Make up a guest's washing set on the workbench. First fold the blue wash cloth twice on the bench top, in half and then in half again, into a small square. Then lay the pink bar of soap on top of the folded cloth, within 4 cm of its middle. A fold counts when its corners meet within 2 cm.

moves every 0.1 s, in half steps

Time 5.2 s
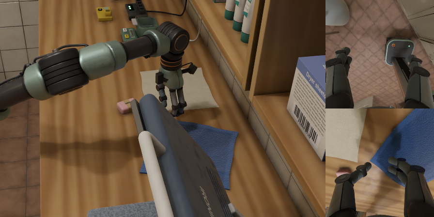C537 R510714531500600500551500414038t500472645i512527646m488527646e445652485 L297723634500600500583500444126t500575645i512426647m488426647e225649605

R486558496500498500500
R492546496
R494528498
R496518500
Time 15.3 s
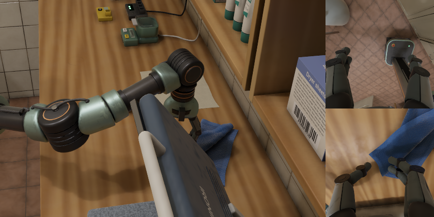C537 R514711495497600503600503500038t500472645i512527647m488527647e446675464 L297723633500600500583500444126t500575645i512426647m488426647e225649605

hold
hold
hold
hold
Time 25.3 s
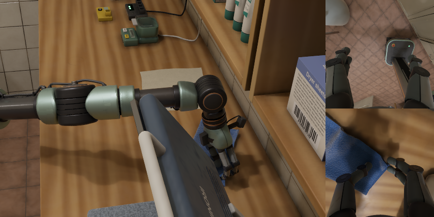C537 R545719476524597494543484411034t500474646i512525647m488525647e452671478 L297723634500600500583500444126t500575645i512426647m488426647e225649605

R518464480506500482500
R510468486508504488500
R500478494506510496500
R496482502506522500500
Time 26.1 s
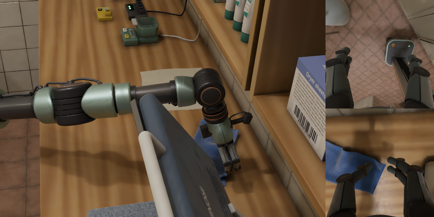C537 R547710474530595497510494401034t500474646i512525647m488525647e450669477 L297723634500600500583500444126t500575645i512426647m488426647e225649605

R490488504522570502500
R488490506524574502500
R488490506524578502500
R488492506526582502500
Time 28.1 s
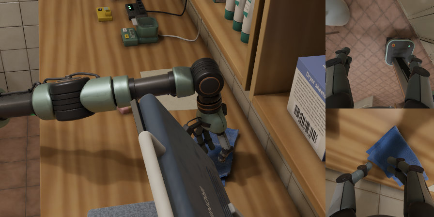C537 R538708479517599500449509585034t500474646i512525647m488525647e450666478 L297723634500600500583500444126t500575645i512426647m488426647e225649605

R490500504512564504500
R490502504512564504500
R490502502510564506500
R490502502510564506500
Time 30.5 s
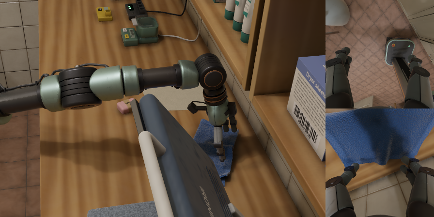C537 R548713496528596500530491595096t500443645i512556647m488556647e453666489 L297723634500600500583500444126t500575645i512426647m488426647e225649605

R508516514496500498500
R508522512494500500500
R506526508494502500500
R502524504496500500500
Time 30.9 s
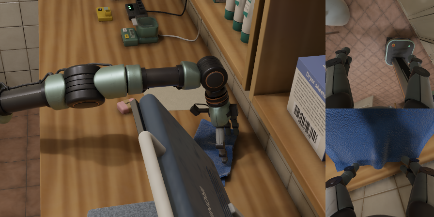C537 R550718499528596495531496595096t500443645i512556647m488556647e455668493 L297723634500600500583500444126t500575645i512426647m488426647e225649605

R498518500
R498516498
R498512500
R498508500
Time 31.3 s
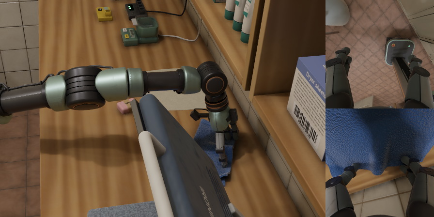C537 R551722499528596495530496595096t500443645i512556647m488556647e455669493 L297723634500600500583500444126t500575645i512426647m488426647e225649605

hold
hold
Rt500492501i500508500m500507500
Rt500487500i500514499m500512499
Rt500486500i500515499
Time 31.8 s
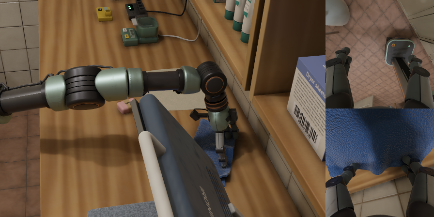C537 R551722499529596495530496595107t500438646i512562647m488562647e455669493 L297723634500600500583500444126t500575645i512426647m488426647e225649605

Rt500487498i500512499
Ri500508499m500502500
Ri500503499
Rt500498499
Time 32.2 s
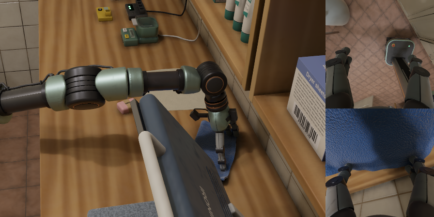C537 R551722499529596495530496595126t500428645i512574646m488568646e455669493 L297723634500600500583500444126t500575645i512426647m488426647e225649605

Ri500498500
Rt500505502i500498502m500497501
Rt500510503i500494503m500494502
Rt500514503i500491503m500492502
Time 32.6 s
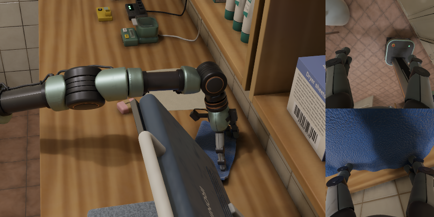C537 R551722499528596494530496595123t500429645i512572647m488566647e455669493 L297723634500600500583500444126t500575645i512426647m488426647e225649605

Rt500514503i500490503m500492502
Rt500512502i500492502
Rt500507501i500495501
Rt500503500i500498500m500500499
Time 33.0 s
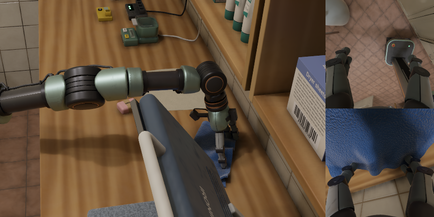C537 R550722499529596494530497595105t500439647i512565649m488558649e455669493 L297723634500600500583500444126t500575645i512426647m488426647e225649605

Rm500501499
Rt500501500
Ri500500499m500502499
Rt500500499
Rt500499499
hold
Rt500498501i500501500m500502500
Rt500493501i500505500m500508500
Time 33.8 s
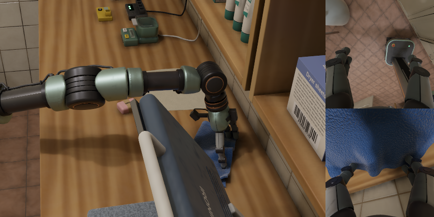C537 R551722499529596495530496595108t500438646i512565647m488560648e455669493 L297723634500600500583500444126t500575645i512426647m488426647e225649605

Rt500491500i500508499m500512499
Rt500490499i500507499m500511499
Rt500492499i500506499
Rt500493499
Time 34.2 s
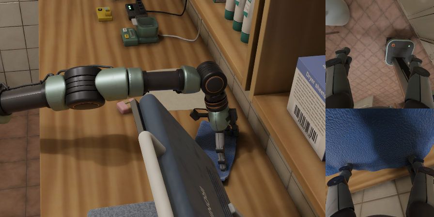C537 R551722499529596495530496595126t500427646i512573646m488573647e455669493 L297723634500600500583500444126t500575645i512426647m488426647e225649605

Rt500495499
Rt500496498i500501500
R498496496
R498488496
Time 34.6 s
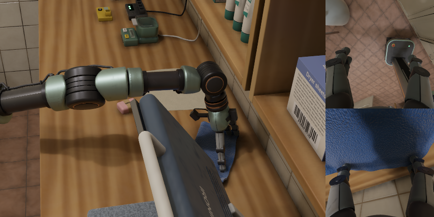C537 R551722499528596494530497595126t500423645i512575646m488574647e455669493 L297723634500600500583500444126t500575645i512426647m488426647e225649605

R496476496t500499500
R494468496t500501500i500499500
R486460490502500500500t500503501i500498500
R480456482502500502500
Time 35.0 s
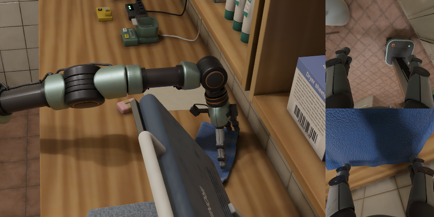C537 R550717498528596495530496595126t500423645i512575646m488574647e454667492 L297723634500600500583500444126t500575645i512426647m488426647e225649605

R478460480502500504500
R482470484
R488484490
hold
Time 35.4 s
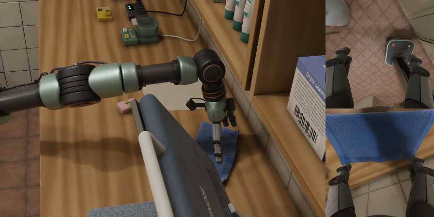C537 R547711495527596496530495595126t500424645i512574646m488574647e452664488 L297723634500600500583500444126t500575645i512426647m488426647e225649605

hold
R492498492502502502500t500503500i500498500m500498500
R486496484502502506500t500511500i500489500m500490500
R484498478502502506500t500513500i500487500m500488500
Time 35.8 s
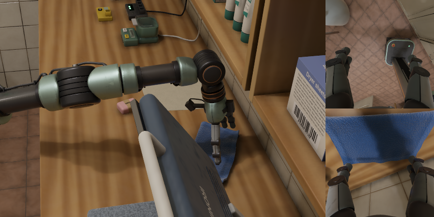C537 R546711494525597497531495595126t500427645i512572646m488572647e452665487 L297723634500600500583500444126t500575645i512426647m488426647e225649605

R484498478502502506500t500511500i500488500m500489500
R484498480502502506500t500508500i500488500m500489500
R484498480500502506500t500506500i500488500m500489500
R482500480500502506500t500505500i500488500m500489500
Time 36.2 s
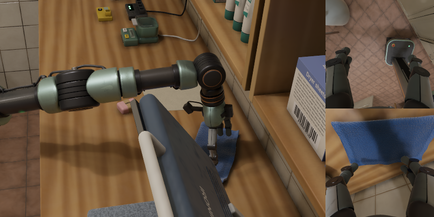C537 R543711489521598498533495594099t500441645i512556647m488557647e452665485 L297723634500600500583500444126t500575645i512426647m488426647e225649605

R482500480502502506500t500505500i500488500m500489500
R484498480502502506500t500507500i500488500m500489500
R484498480500502506500t500508500i500488500m500489500
R484498480500502506500t500509500i500488500m500489500
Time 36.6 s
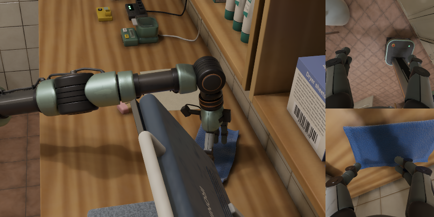C537 R540711485516599498534496594078t500448646i512541647m488544647e451666482 L297723634500600500583500444126t500575645i512426647m488426647e225649605

R484498480502502506500t500509500i500488500m500488500
R482498478502502506500t500509500i500489500m500488500
R484498480500502506500t500509500i500495500m500489500
R484498480500502506500t500512500i500496500m500494500
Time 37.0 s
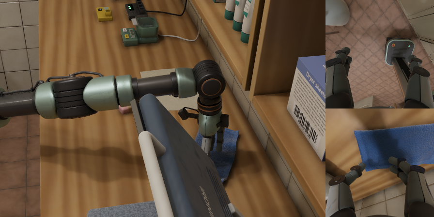C537 R536711480511599499536497593051t500460646i512527647m488529647e451667480 L297723634500600500583500444126t500575645i512426647m488426647e225649605

R484500482500502506500t500512500m500496500
R488500488t500505500i500499500
Rt500502499i500496499m500496499
Rt500504500i500499500m500499500
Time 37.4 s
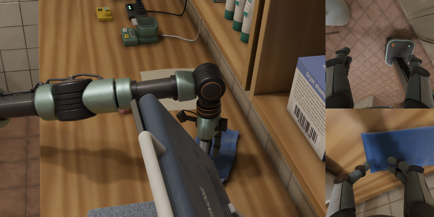C537 R534712478509600499537498593039t500469645i512525647m488525647e451667479 L297723634500600500583500444126t500575645i512426647m488426647e225649605

Rt500503499i500498499m500498499
Rt500507499i500496499m500496499
Rt500501500i500500501m500501500
R500510496502498500500t500503500i500498500m500499500
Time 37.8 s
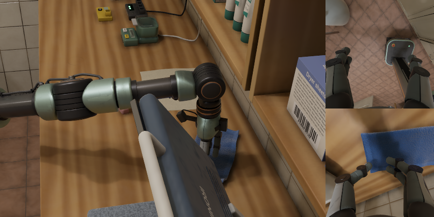C537 R534712478509600499537498593031t500474645i512522646m488522646e451667479 L297723634500600500583500444126t500575645i512426647m488426647e225649605

R504538492506490504500t500500501i500503501m500503501
R506552490508488504500i500502500
R506544494
R500528498502498500500m500501500
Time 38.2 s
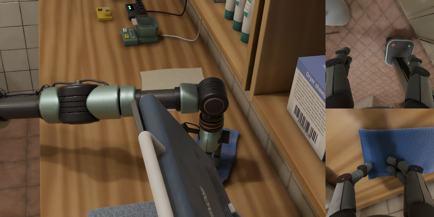C537 R536721477506600503531495595033t500474645i512524647m488524647e453672480 L298723634500600500583500444126t500575645i512426647m488426647e225649605

R498516500
R496508500
Rt500499500
hold
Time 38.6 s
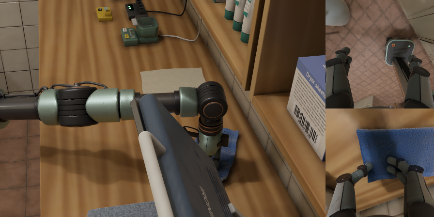C537 R535722477507600503531495595033t500475645i512525646m488525647e453673479 L297723634500600500583500444126t500575645i512426647m488426647e225649605

Ri500501500
hold
R498504498500500502500m500501500
R498506498496500504500
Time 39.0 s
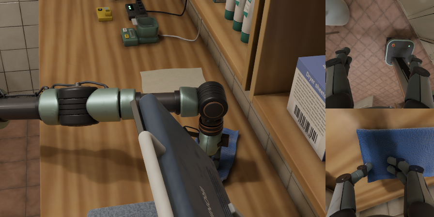C537 R536722477507600503531495595033t500474645i512525646m488525647e453673480 L297723634500600500583500444126t500575645i512426647m488426647e225649605

hold
R498504500498500502500t500498501
Ri500501501
Rt500498501
R498504498
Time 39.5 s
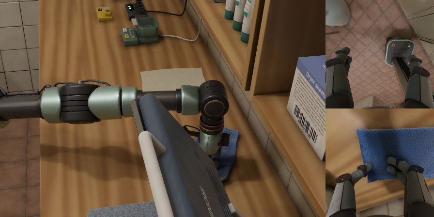C537 R536723477505600500531498595033t500475645i512525646m488525646e454673482 L297723634500600500583500444126t500575645i512426647m488426647e225649605

hold
hold
Rt500504500i500495500m500496500
Rm500495500
Rt500505500i500495500
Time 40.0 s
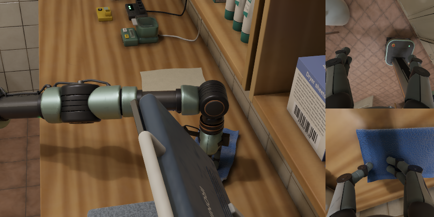C537 R535722477505600501531498595029t500476645i512522647m488523646e454673482 L297723634500600500583500444126t500575645i512426647m488426647e225649605

Rt500505500i500495500m500495500
Ri500495500m500495500
Rt500504500i500495500m500495500
Rt500504500i500495500m500495500
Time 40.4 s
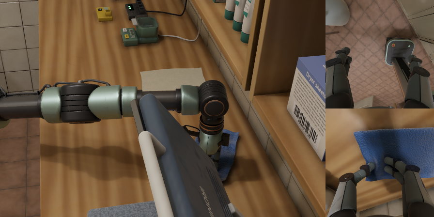C537 R535722477505600501531498595020t500481645i512518647m488518647e454673482 L297723634500600500583500444126t500575645i512426647m488426647e225649605

Rt500504500i500495500m500495500
Rt500504500i500495500m500495500
Rt500504500i500495500m500495500
Rt500504500i500495500m500495500
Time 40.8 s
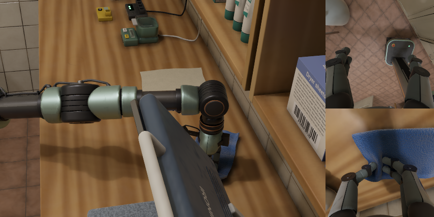C537 R535722477505600501531498595012t500484645i512514647m488513647e454673482 L297723634500600500583500444126t500575645i512426647m488426647e225649605

Rt500505500i500495500m500494500
Rt500505500i500494500m500494500
Rt500503500i500494500m500493500
Rt500500499i500493499m500492499
Ri500492499m500491498
Rt500501499i500492499m500496498
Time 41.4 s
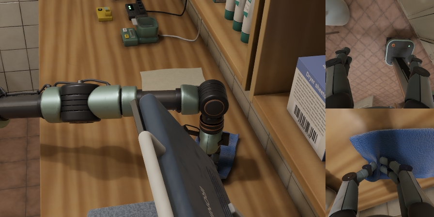C537 R535722477505600501531498595006t500485646i512508648m488508648e454673482 L297723634500600500583500444126t500575645i512426647m488426647e225649605

Rt500504499i500497499m500495498
Rt500508498i500495497m500492497
Rt500512495i500492495m500489495
R498504496498500500500t500513495i500490495m500488495
R498496498498500498500i500491496
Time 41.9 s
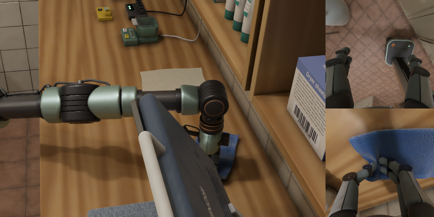C537 R535722477505600501531498595003t500486645i512506647m488506648e454673482 L297723634500600500583500444126t500575645i512426647m488426647e225649605

R500486500498500494500
R500478502498502494500
R500466510496502494500
R504454522496500494500
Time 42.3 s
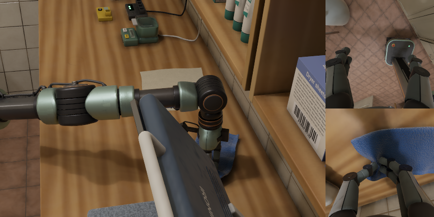C537 R536720477508600499531498595002t500487645i512506647m488506648e452670479 L297723633500600500583500444126t500575645i512426647m488426647e225649605

R508452534496500492500
R510462540498500494500
R512470548502500492500
R514476554504500490500
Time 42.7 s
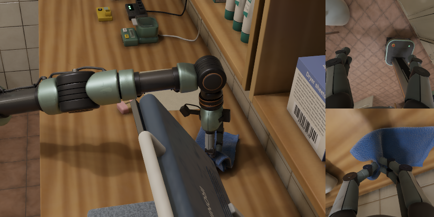C537 R538711485513599497531499595002t500487645i512506647m488506648e452666485 L297723634500600500583500444126t500575645i512426647m488426647e225649605

R514482552506498490500
R510490540506498492500
R506496524504500494500
R502498510
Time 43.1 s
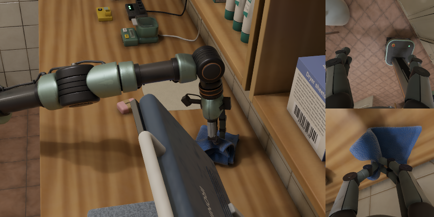C537 R542709495520598500530494595002t500487645i512506647m488506648e452664487 L297723634500600500583500444126t500575645i512426647m488426647e225649605

hold
hold
hold
R506506520506504498500
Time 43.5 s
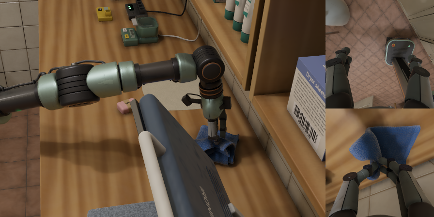C537 R542709496520598501531493595002t500487645i512506647m488506648e452664487 L297723634500600500583500444126t500575645i512426647m488426647e225649605

R516516538510508496500
R516522542506508496500
R512522532
R506522522
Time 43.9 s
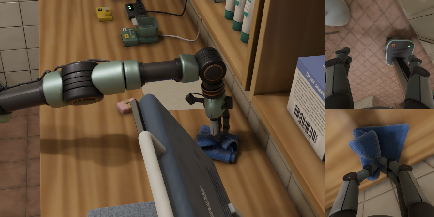C537 R545714504522597504535489593002t500487645i512506647m488506648e454665493 L297723634500600500583500444126t500575645i512426647m488426647e225649605

R504522512
R500512506
R498502502
hold
hold
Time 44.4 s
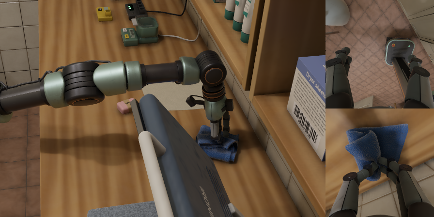C537 R546716505522597504534488593002t500487645i512506647m488506648e454667494 L297723634500600500583500444126t500575645i512426647m488426647e225649605

R492482490492502500500
R486468482484502502500
R480462474496498504500
R478472474512494504500
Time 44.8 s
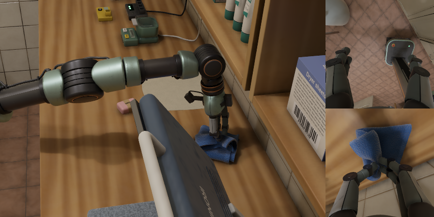C537 R544711502521598499535494594002t500487645i512506647m488506648e453664493 L297723634500600500583500444126t500575645i512426647m488426647e225649605

R488490488
R498506508500498500500
R506516522494500500500
R508520524494500500500
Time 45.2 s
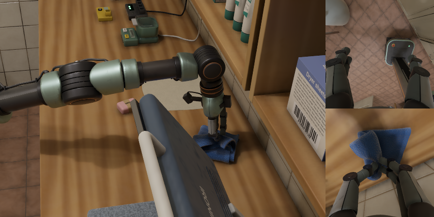C537 R543712503520598502533492594002t500487645i512506647m488506648e453665492 L297723633500600500583500444126t500575645i512426647m488426647e225649605

R508520518
R504520512
R500512504
R498502500
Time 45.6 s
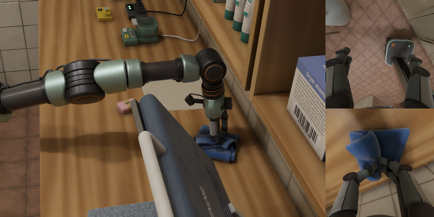C537 R545716506520598501533493594002t500487645i512506647m488506648e454667496 L297723634500600500583500444126t500575645i512426647m488426647e225649605

hold
hold
hold
R498498500m500490495
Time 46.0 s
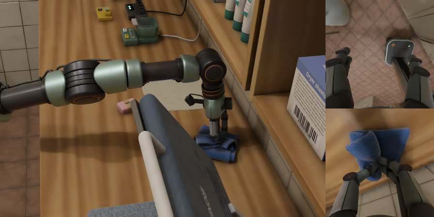C537 R545716506520598501533493594002t500487645i512506647m488506648e454667496 L297723634500600500583500444126t500575645i512426647m488426647e225649605

R500498504t500505497i500497498m500496497
R500496508504500496500t500496499i500508499m500508498
R502496512506500494500t500490500i500516500m500516499
R506496524500500492500t500489501i500516500m500517500
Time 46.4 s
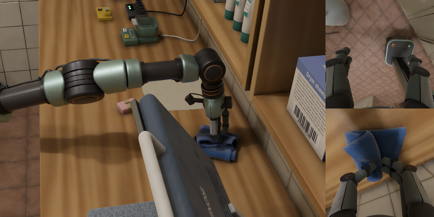C537 R546716508522597503532490594017t500481645i512516646m488515646e454666495 L297723634500600500583500444126t500575645i512426647m488426647e225649605

R510498540492502492500t500491501
R512498548488502490500t500496500i500505500m500505500
R514498546488502490500t500499500
R512498542490500490500
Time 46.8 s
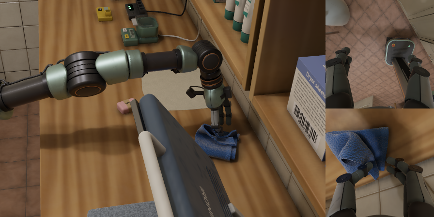C537 R549717517529596494533496594031t500475645i512523646m488523647e454665502 L297723634500600500583500444126t500575645i512426647m488426647e225649605

R512496538494500488500
R510484538498500486500
R506470530502500488500
R498458502510498494500
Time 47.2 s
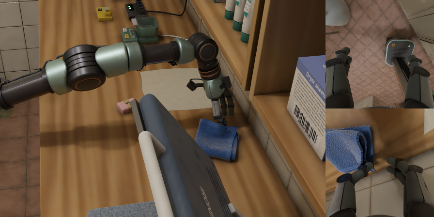C537 R551713525537593494532494594030t500476645i512523646m488523646e453663507 L297723634500600500583500444126t500575645i512426647m488426647e225649605

R490454472518496500500
R484460458520496506500
R484472460516498508500
R490484476508498506500
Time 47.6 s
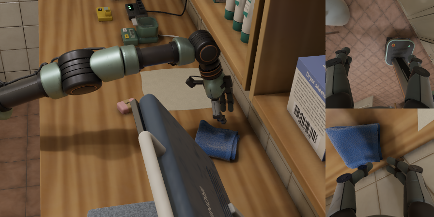C537 R549706517533594506531483594030t500476645i512523646m488523646e452661498 L297723633500600500583500444126t500575645i512426647m488426647e225649605

hold
hold
hold
hold
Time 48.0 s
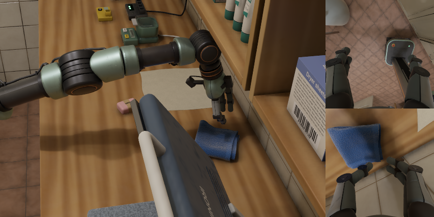C537 R549706517533594506530483594030t500476645i512523646m488523646e452661498 L297723634500600500583500444126t500575645i512426647m488426647e225649605

hold
R498496498
hold
R498496498
hold
